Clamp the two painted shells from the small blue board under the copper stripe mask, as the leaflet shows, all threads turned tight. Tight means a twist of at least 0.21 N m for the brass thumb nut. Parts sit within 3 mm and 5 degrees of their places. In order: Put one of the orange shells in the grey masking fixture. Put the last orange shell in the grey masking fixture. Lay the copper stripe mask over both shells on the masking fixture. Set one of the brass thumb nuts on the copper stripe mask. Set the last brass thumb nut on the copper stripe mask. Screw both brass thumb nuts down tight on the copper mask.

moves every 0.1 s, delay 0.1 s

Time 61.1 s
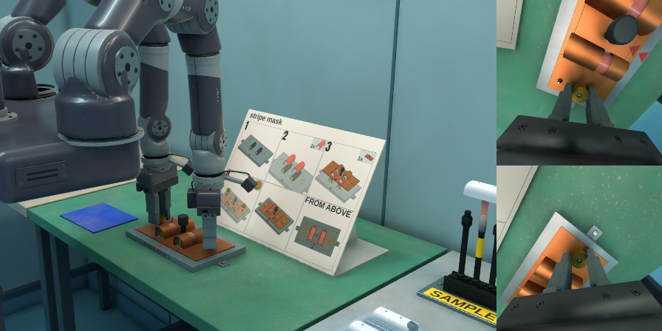C517 R479640562500600500519500402029e472515548 L445641595500600500460500408027e440514592

hold
hold
R499499499500507500500e500500499 L500499499500507500500e505500504
R499499499500516500500 L500499499500517500500
R499499499500534500500 L499499499500534500500
R499499499500550500500 L499499499501550500500
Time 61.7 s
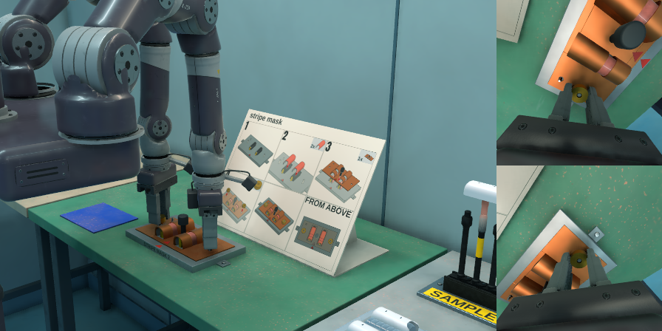C517 R479640562500600500509500400029e472515547 L445641595500600500450500413027e441514593

R499499499500558500500 L499499499501557500500
R500499499500559499500 L499499499501558500500
R500499499499559499500 L499499499501559500500
R500499499499559499500 L499499499501559500500
R500499499500559499500 L499499499501560500500
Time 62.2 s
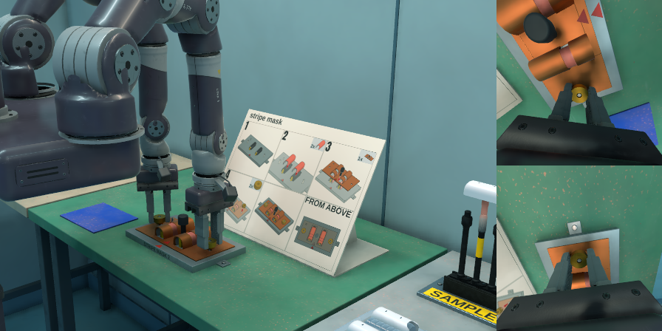C517 R479640562500600500420500440029e472515548 L445641595500600499400500496027e438514591

R500499499500559499500 L499499499501559500500
R500499500500559499500 L499499499501559500500
R500499499500559499500 L499499499501559500500
R500499499500559499500 L499499499501559500500
R500499499499559499500e499501498 L499499499501559501500e500501498
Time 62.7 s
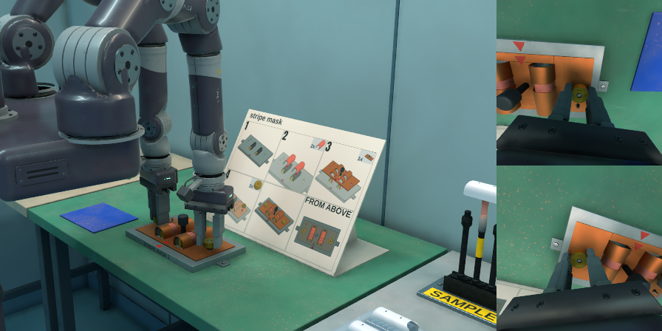C517 R479640562499600500410499544029e473515548 L445641595500600499451501587027e438514591

R500499499499559499500 L499499499501560500500e499501498
R500499499499559499500 L498499499501559500500e498501497
R500499499499560499500 L498499499502559500500e498501497
R500499499499559499500e500501500 L499499499502559500500e500500498
R500500499499559499500 L499499499502559500500e500501498
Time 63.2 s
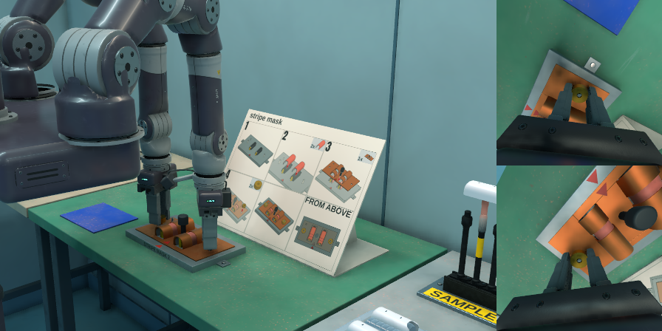C517 R479640562499600501498499600029e473515548 L445641595500600499555501583027e438514591

R500500499499559499500 L499499500502559500500e499501498
R500500499499559499500 L499499500502559500500e498501498
R500500499499559499500e500501499 L499499500501559500500e499500499
R500500499499559499500 L499499500501559500500e499500499
R500500499500556499500 L499499500501555500500e499500499
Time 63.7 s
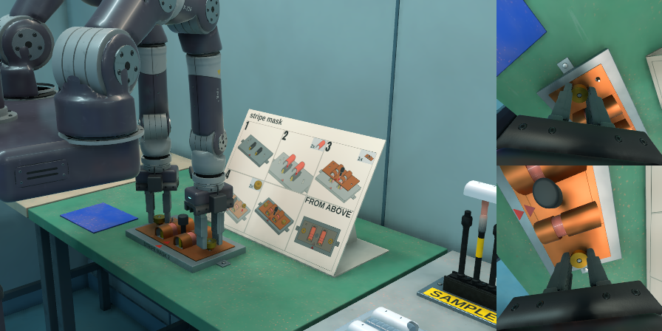C517 R479640562500600500588500548029e472515548 L445641595500600499599500489027e438515591

R500499499500535500500 L499499500501534500500e499500499
R500499499500513500500 L499499500501512500500e525498515
Le525498515
Le525498515
hold
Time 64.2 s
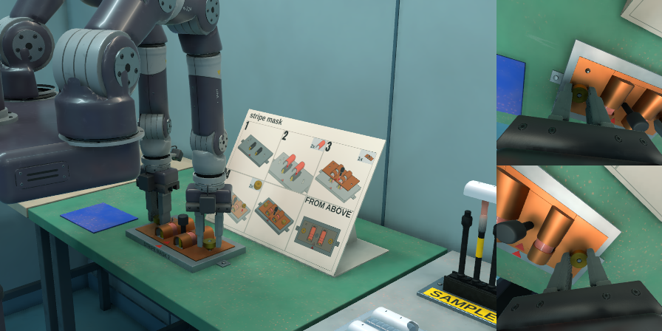C517 R479640562499600500600501496029e472515548 L445641595500600499580500440027e437515591

hold
L499499499500500500500
hold
hold
hold
L499499499500500500500
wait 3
R500499499500498500510 L499499499500498500510
R500499499500493500507 L499499499501492500509
R500499499500484500500 L499499500501483500500
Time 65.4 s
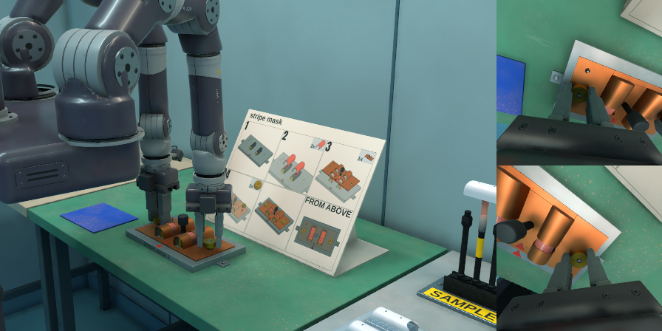C517 R479640562499600500600501497037e472515548 L445641595500600499580500440029e438515591

R499500499500466500500 L500499500500466499500
R499500499500449500500 L500500499500449499500
R500499499501442500500 L500500499500441500500
R500499499501440501500 L499499499500440500500
R500499499500440501500 L499499499499441500500
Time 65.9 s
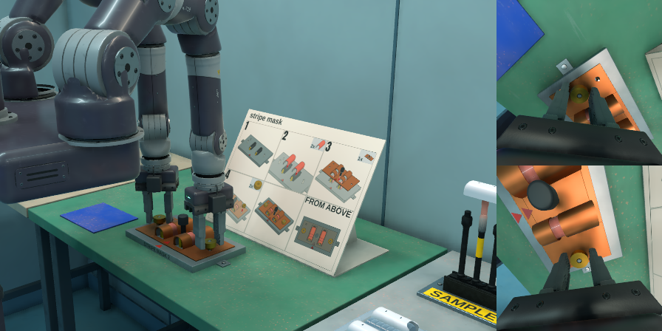C517 R479640562500600500579500562036e472515548 L445642595500600500600500507036e437515590

R499499498500440501500 L500499499499441500500
R499499499500439501500 L499499499500440500500
R500500499500440500500 L499499499500440500500
R500500499501440500500 L499499499500440499500
R499499499500439501500 L500499499500440499500
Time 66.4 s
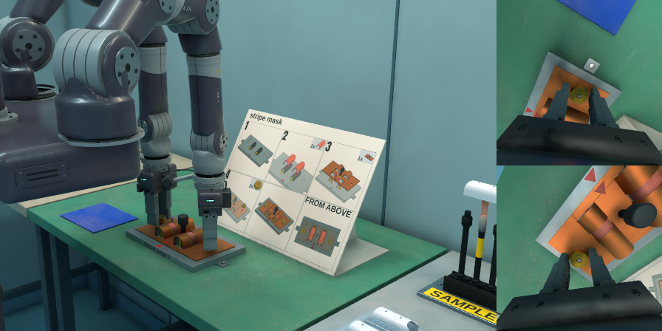C517 R479641562500600500479500598036e472515548 L445641595499600500538500593036e438514590

R500499500500439501500e500500500 L500499499499440500500
R500499499500440501500 L499500499499441500500
R500499499500440501500 L499500499500441500500
R499499499501440501500 L499499499500440499500
R499499499501440501500 L500499499500440499500
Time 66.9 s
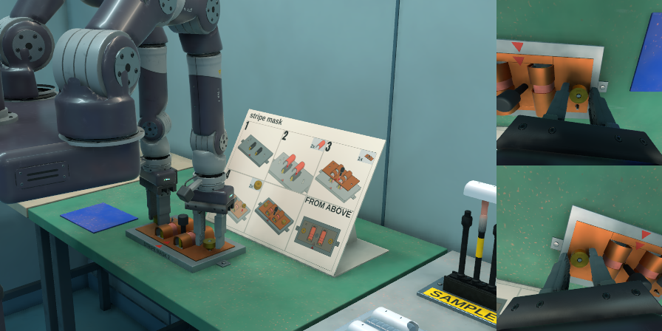C517 R479640562500600500403500524036e473515548 L445642595499600500433500574036e438515590

R500499499500439500500 L500499499499440500500
R500500499500439500500 L500499499499440500500
R500500499500441501500 L499499499500441499500e500500500
R499499499501445501500 L499500499500446499500
R499499499501450501500e500499502 L499499499500451500500e493502496
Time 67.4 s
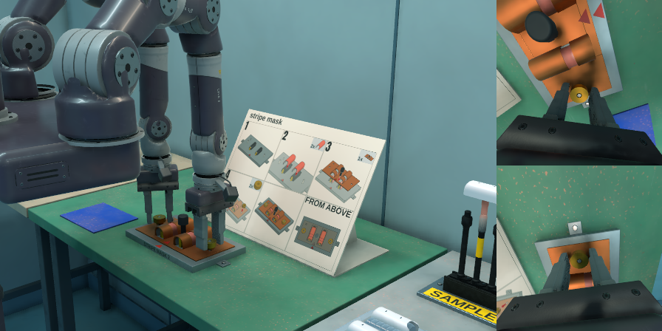C517 R479641562500600499436500423036e473515549 L445641595500600500404500472036e438514591

R499499499501450501500 L500499499500451500500
R500499499500446501500 L500499499500446499500
R501499500501442500500 L500499499500443499500
R500500499501439500500 L500499499499441500500
R499499499500450501500 L499499499499452500500
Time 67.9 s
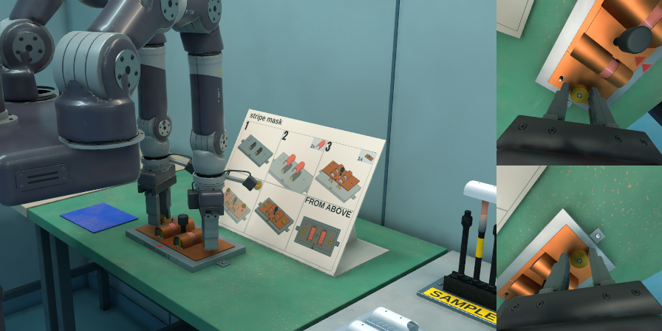C517 R479641562500600500529500404036e473515550 L445641595500600500470500404036e437515590

R499499499500474501500 L499500499500475500500
hold
L499499499500499500500
hold
L500499499
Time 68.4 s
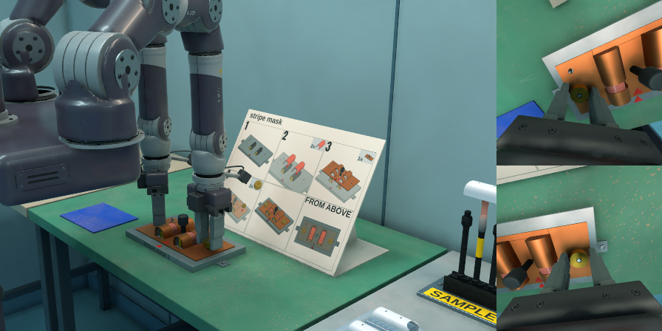C517 R479641562500600500569500427036e474514551 L445642595500600500515500401036e437515590

hold
hold
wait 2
L499499498
hold
hold
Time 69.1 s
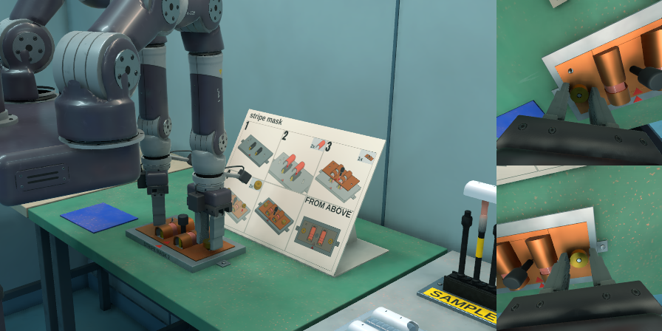C517 R479641562500600500568500427036e474514551 L445641595500600500515500401036e437515590

hold
R500499500500507500487 L499500499500507500486
R500499500500516500500 L499500499501517500500
R500500499500534499500 L500499499501534500500
R500500499500551499500 L500499498500551500500
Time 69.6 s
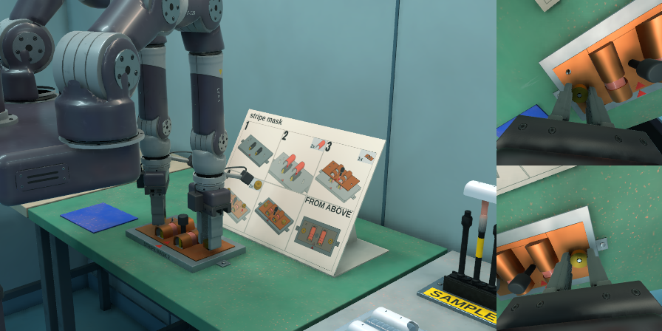C517 R479640562500600500554500416029e474514551 L445642595500600500497500400027e437515590

R500500499500559499500 L500499498500559500500
R500500499499560499500e500501501 L499499498501561500493
R500500499499560499490e499501500 L499499498501561500504e495501496
R500500499499560499500e498501499 L499499498501561500500
R500500499499561499500e498501499 L499499498501562500500
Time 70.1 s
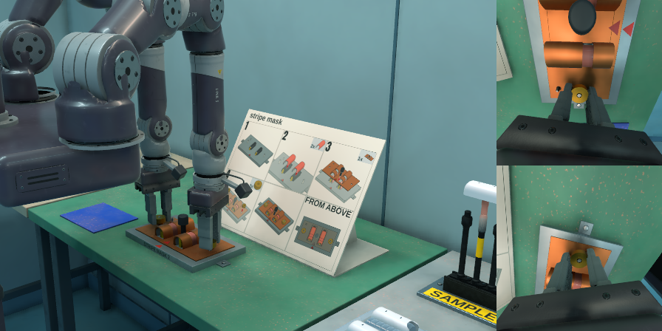C517 R479641562499600501452500412029e474514551 L445642595500600500411500455027e436515590

R500500499499561499500e498501499 L499499497500561500500e490502493
R500500499498561499500e499501500 L499499497500561501500e488503492
R500500499499560499500 L499499497500561501500e492502494
R500500499499560499500e500501501 L498499498500561501500e500500500
R500500499499560499500e499502498 L498499498500561501500
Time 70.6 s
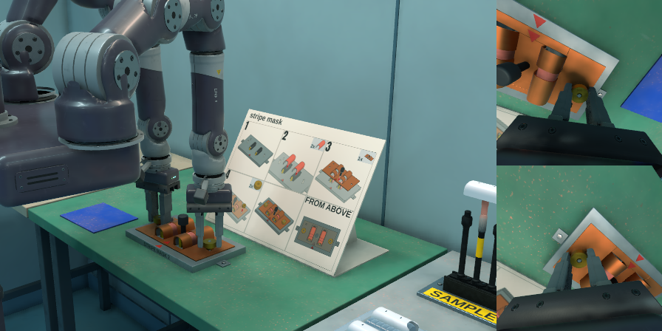C517 R479641562500600501401499517029e475514552 L445642595500600500428500569027e433516588

R500500499499561499500e499501498 L498499498501561501500e499500498
R500500499499561499500e497502495 L498499498501561501500e500500499
R500500499499560498500e497502495 L498499498501561501500e501500501
R500500499498560499500e496502496 L498499498500561501500e502500501
R500500499498560499500e497502496 L498499498501561501500
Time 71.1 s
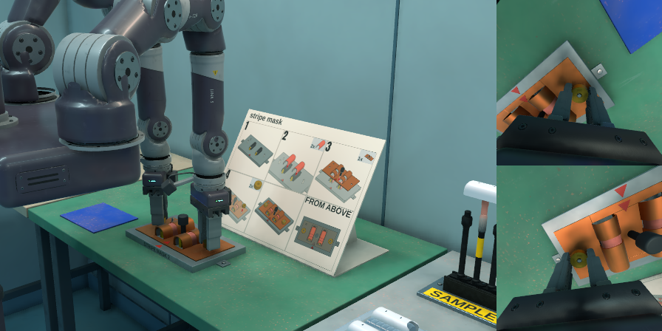C517 R479641562499600501462499592029e475514552 L445642595500600500520500598027e434515588

R500500499498560499500e496502496 L498499498501562501500
R500500499498560499500e496502496 L498499499500561501500
R500500499498560499500e496503496 L498499499500560501500
R500500499498560499500e496502498 L498499499501561501500
R500500499498560499500e499501498 L499499499501561501500
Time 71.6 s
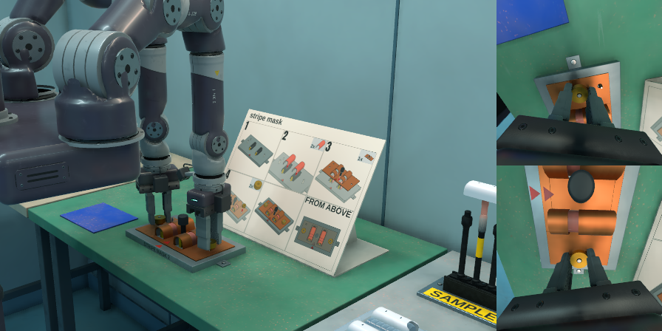C517 R479641562500600501567499575029e474514551 L445642595500600500597500524027e437515590

R500500499498560499500e498501499 L499499499501561501500
R500500499498556499500e499501499 L499499499501557500500
R500500499499535499500e499501500 L499499499501536500500
R500500499499513500500
hold
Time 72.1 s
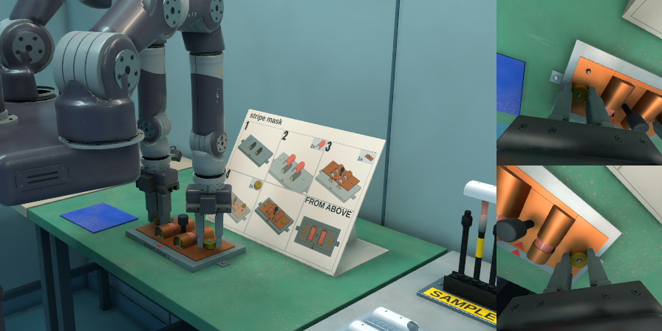C517 R479641562500600500600500497029e474515552 L445642595500600500580500440027e437515590

L499499499500500500500
hold
hold
R500499499500500500500
hold
hold
hold
R500499499500500500500
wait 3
R500499499500499500510 L499499499500499500510
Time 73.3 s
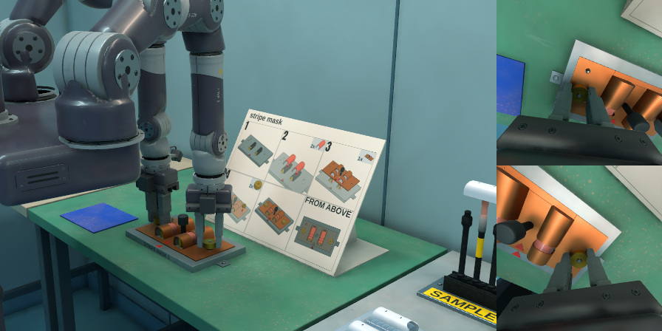C517 R479641562500600500600500496029e474515552 L445642595501600500580499440027e437515590

R500499499500493500507 L499499499500493500509
R500500499500483500500 L500499499500484500500
R499500499500465500500 L500499499500466500500
R499499499500449500500 L500499499500449500500
R500499499501442501500 L500499499500442500500
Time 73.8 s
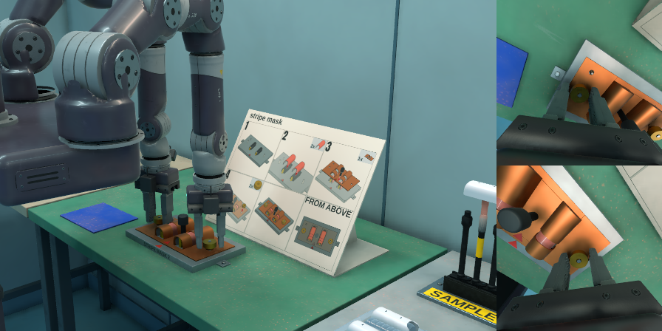C517 R479641562500600500597500523036e474515552 L445642595500600500593500464036e437515590

R500499499501440501500 L499499499500441500500
R499500498500440501500e502501500 L500499499500440500500
R499500498500441501500e501501498 L500499499500440499500
R499499499500442501500e500501498 L499500499499442499500
R500499499500444501500e500500498 L500499499499445500500
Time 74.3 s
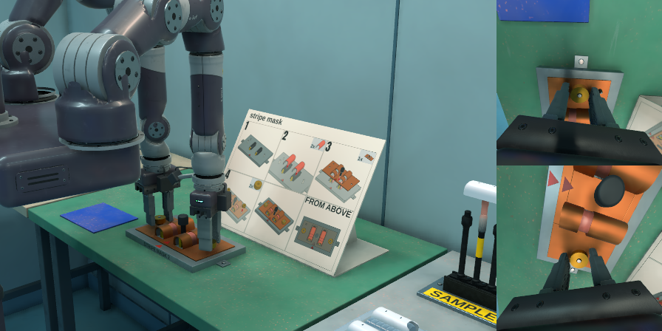C517 R479641562501600500523500597036e474515553 L445642595500600500574500567036e436515589

R500500499500444501500e501501498 L499500499499444500500
R500500499500442502500 L499500499500442500500
R499499499499441501500e501500503 L500499499500441500500
R499500498499440501500e500501498 L500499499499440500500
R499499499500440501500 L500498499500440499500
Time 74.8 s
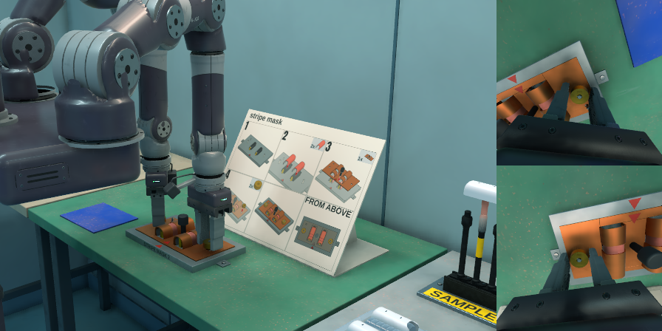C517 R479641562500600500425500566036e475514554 L445642595499600500476500597036e438515591

R499499499500441501500 L499499499500441499500
R500499498500441501500 L499499499499441500500
R500499499500441501500 L500499499499441500500
R500500499500440501500 L500500499500440500500
R500500499500440500500 L499500499500440499500
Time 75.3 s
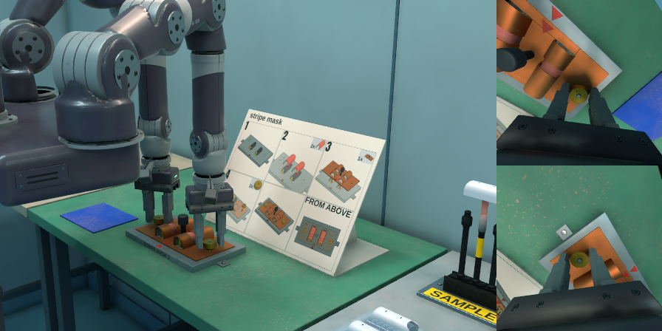C517 R479641562500600500408500462036e475514554 L445642595500600500402500521036e438515590

R500499499500440500500 L499499499500440499500
R499499499500440501500 L500499499499440499500
R499499499500441501500 L500499499499441500500
R500499499500442501500 L500499499500441500500
R500499499500458500500 L500499499500441500500
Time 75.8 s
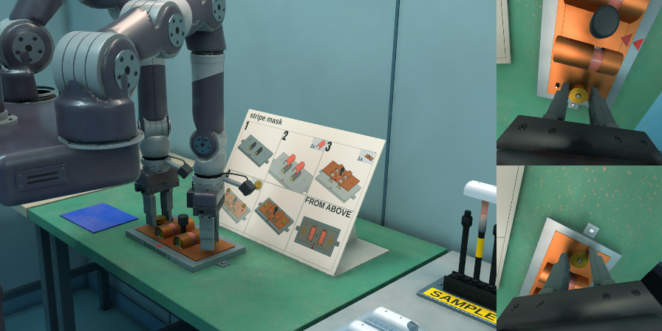C517 R479641562500600500495500400036e475514554 L445642595500600499439500421036e437515590

R500499499500479500500 L499499499500442499500
R500499500500493500500 L499499499500460499500
L499499499500484500500
R499500499500500500500
hold
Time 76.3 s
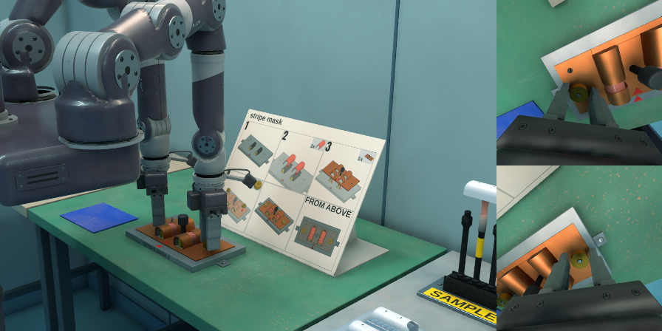C517 R479641562500600500535500406036e475514554 L445642595500600500515500401036e437515590

R500499498500500500487 L500499499500501500486
R500499498 L500499499500506500500
R499499499500501500500 L500499498500513500500
R499499499500509500500 L500499498500530500500
R499499499500519500500 L500499498500549500493
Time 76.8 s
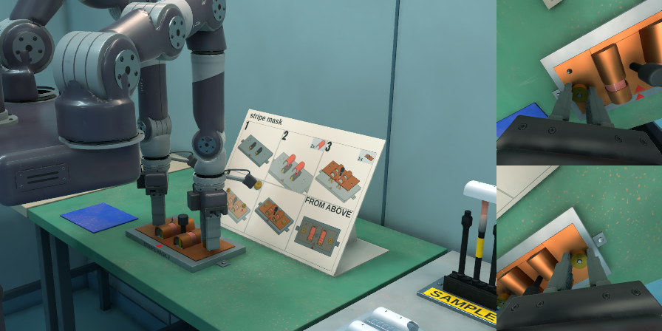C517 R479641562500600500535500406028e475514554 L445642595500600500506500400027e437515590

R499499499500535500492 L500499498501559500504
R499500499500550500500 L500499498501561500500
R499500499500559499504 L500499498501561500500
R499500499500561499500 L500499497500562500500
R499500499500561499500 L499499497500562500500
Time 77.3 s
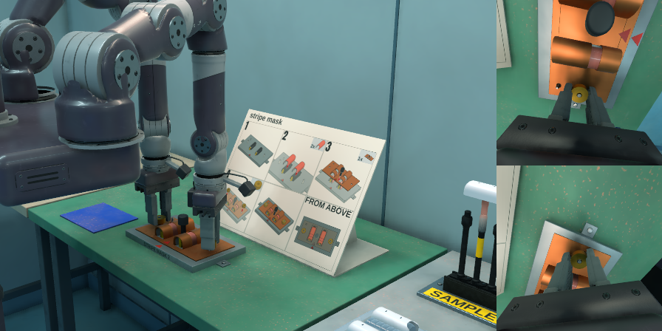C517 R479641562499600500456500410027e476514554 L445642595500600500413500451027e437515591

R499500500500562499500 L499499497500562500500
R499500500500562499500 L499500497500561501500
R499500500500561499500 L499500497500561501500
R500500500500561499500 L499500497501562500500
R500500501500561499500 L498500497501561500500
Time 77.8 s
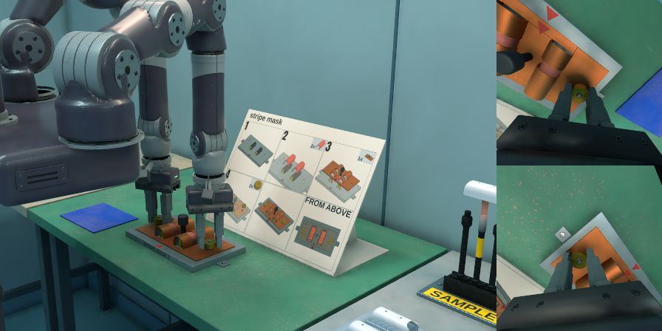C517 R479641562500600500400500490027e475514554 L445642595500600500412500548027e438515591

R500500501500561499500 L498500497501561501500
R501500500500561499500 L498500498501561501500
R501500500500558499500 L498500498501559501500
R501500500499555499500 L498500498501555500500e502500501
R501500500499554499500 L498500498501554500500
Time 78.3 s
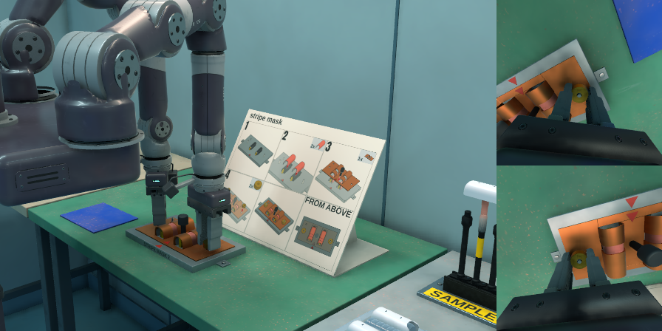C517 R479641562499600501445499584027e475514554 L445642595500600500503500600027e437515590

R501500499499557499500 L498500498501556501500
R501500499499560499500 L498500499501560501500
R501500499499561500500 L498500499501561501500
R501500498499561500500 L498500499501561501500
R501500498500561499500 L498500499501561501500
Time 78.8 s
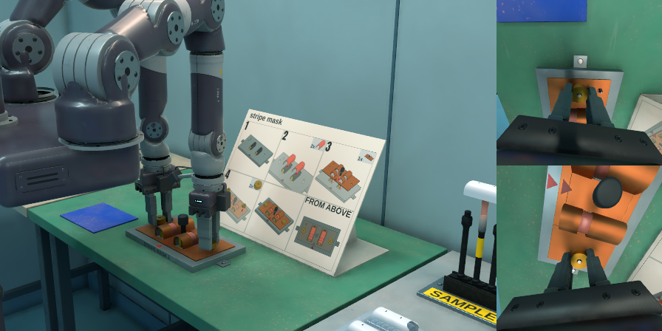C517 R479641562500600500546500589027e475515554 L445642595500600500588500547027e438515591

R501500497500562499500 L499500499501561500500
R501500497499562499500e501500498 L499500499501561500500
R500500497499550498500e500500498 L499500499501550500500
R500500497499526499500e499500499 L499500499501527500500
R500500497499508499500e494502489
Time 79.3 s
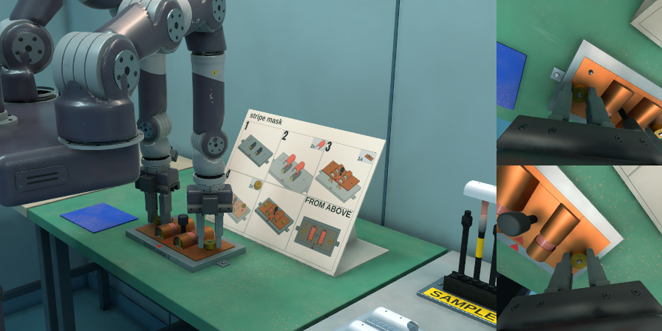C517 R479641563499600500600501503027e475515554 L445642595500600499584499446027e438515591

Re494502489
Re495502490
Re495502491
hold
hold
R500499499500500500500
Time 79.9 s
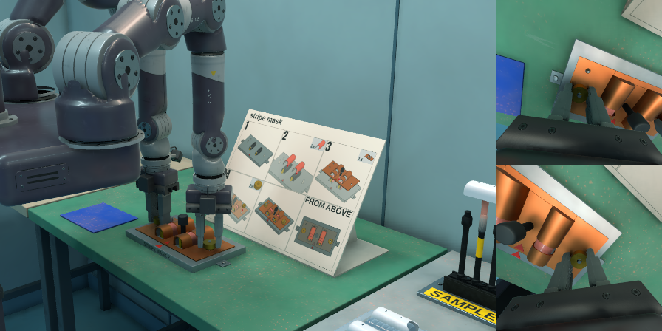C517 R479641563500600500600500496027e475515553 L445642595500600499580499440027e437515590

hold
hold
hold
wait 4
R500499498500493499510 L499499499501493500510
R500499497500485499509 L499499499501485500509
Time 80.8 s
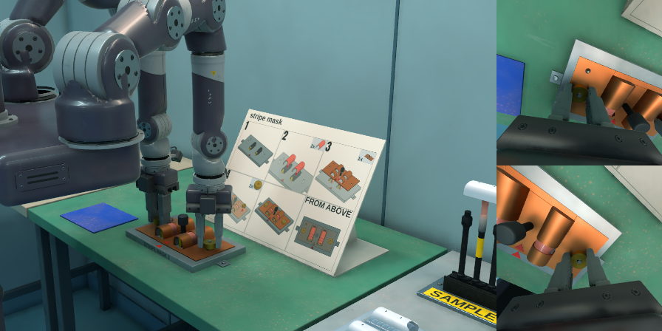C517 R479641563500600500600500497030e475515554 L445642595500600500581499441027e437515590

R499500497499472500500 L500499499500472500500
R499500498500461500500 L501499499500461500500
R499500498500454500500 L500500500500454500500
R499499498500448501500 L499499499500447500500
R499499498500443501500 L499499499500442499500
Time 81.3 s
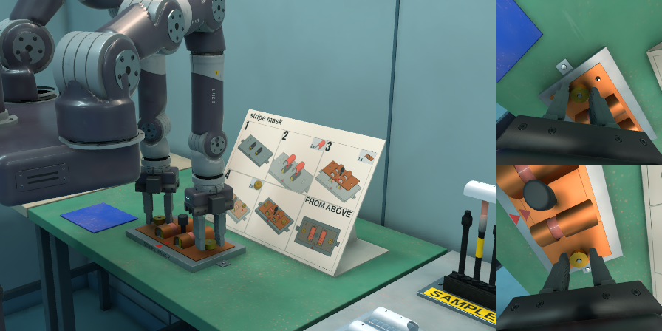C517 R479641562501600500581499558036e475515554 L445642595500600500600500502036e437515590

R500499499500440501500 L500499499500440499500
R500499500501440501500 L500499499499441500500
R500500500501440501500 L500499499499441500500
R500500499500441501500 L500500499500441500500
R500499498500443500500 L499500499500443500500e503500502
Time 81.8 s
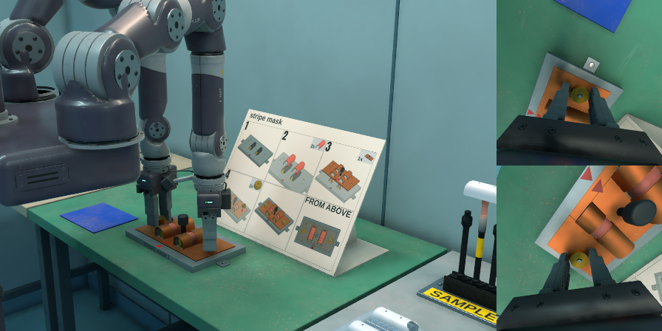C517 R479641562500600500483500599036e475515554 L445642595500600500542500591036e438515590

R499499498500444500500 L499499499500444500500
R499500499500443500500 L499499499500443500500
R500499499501441501500 L500499499500441500500
R500499498500440501500 L500499499500440499500
R500500498500440500500 L500499499500440499500
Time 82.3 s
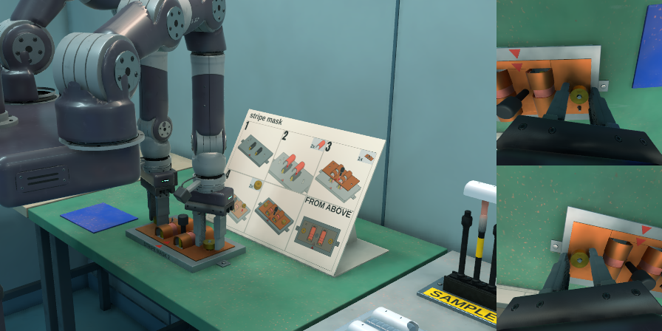C517 R479641562500600501405499532036e475515553 L445642595499600500440500580036e439515591

R499500499500441500500 L500499499499441499500
R499499499500441501500 L499499499499440499500
R500499499500440501500 L499499499499440500500
R500500499500440501500 L500499500500441500500
R500499500500440501500 L500500499500440500500
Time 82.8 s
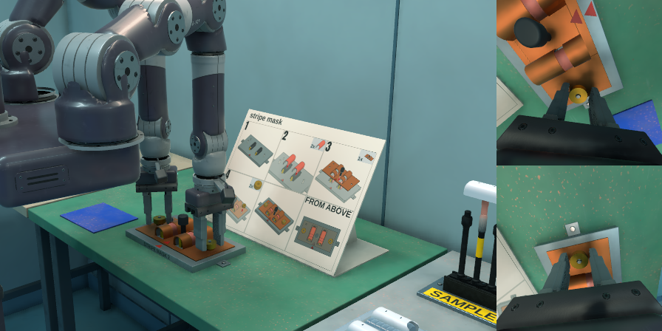C517 R479641562500600500430500428036e475515554 L445642595500600500402500481036e437515590

R499499499500440500500 L500499499500440499500
R500499499500440500500 L499499499499440499500
R500499499500440501500 L499499499499440499500
R499499499500441501500 L500499499500440500500
R499500499500446501500 L500499499500446500500
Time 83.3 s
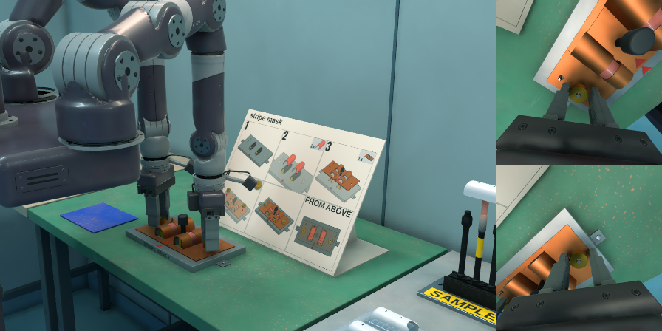C517 R479641562500600500534500406036e475514554 L445642595500600499475500403036e437515590

R500500499500467500500 L500500499500468500500
R500499499500489500500 L500499499500490500500
L499499499500499500500
hold
hold
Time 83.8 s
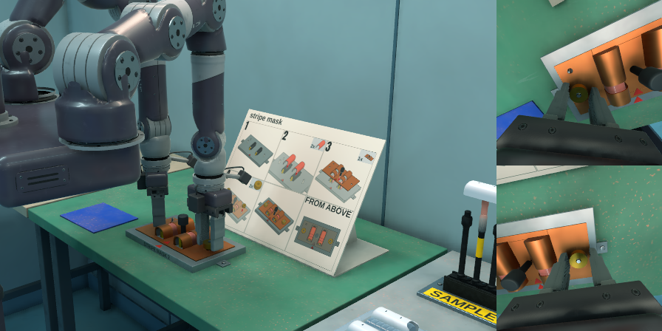C517 R479641562500600499569500427036e475515554 L445642595500600500515500401036e437515590

R500499499500507500486 L500499499500507500486
R500499499500517500500 L500499499500517500500
R499500499500535500500 L499499498500535500500
R500500498500551499500 L499499498501551500500
R500500498500559499500 L499499498501559500493
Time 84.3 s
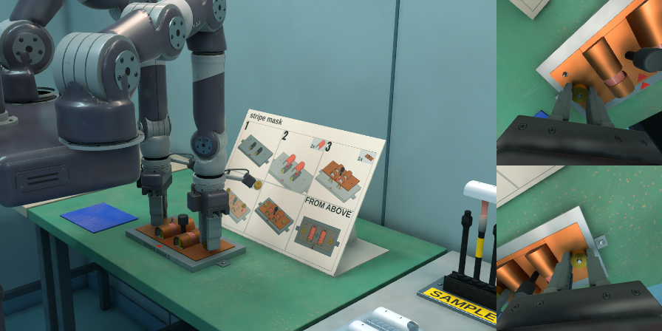C517 R479641562499600500538500407027e475514554 L445642595500600500478500402027e437515590

R500500498500561499493 L499499498501561500504
R500500498500561499504 L499499498501561500500
R500500498499561499500 L499499498501561500500
R500500498499561499500 L499499498500561500500
R500500499499561499500 L499499498500561501500
